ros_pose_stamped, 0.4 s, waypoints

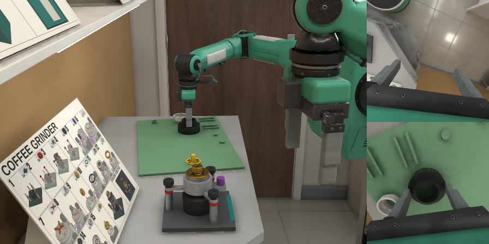R 468 -379 933, 0 0 -100, 14 99 0, 71. L 430 558 1201, 0 0 -100, 0 100 0, 110. Camera 674 1087 1457, -12 -93 -34, -99 13 -3
right_pose: {position: {x: 0.4681, y: -0.3789, z: 0.9329}, orientation: {x: -0.071, y: -0.998, z: 0.002, w: 0.001}}
right_gripper: {position: 0.0708}
left_pose: {position: {x: 0.4299, y: 0.5578, z: 1.2014}, orientation: {x: 0.000, y: 1.000, z: 0.002, w: 0.000}}
left_gripper: {position: 0.1100}

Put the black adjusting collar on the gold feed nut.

right_pose: {position: {x: 0.4683, y: -0.3789, z: 0.9332}, orientation: {x: -0.066, y: -0.998, z: 0.002, w: -0.004}}
right_gripper: {position: 0.0457}
left_pose: {position: {x: 0.4297, y: 0.5582, z: 1.2013}, orientation: {x: -0.002, y: 1.000, z: 0.002, w: 0.000}}
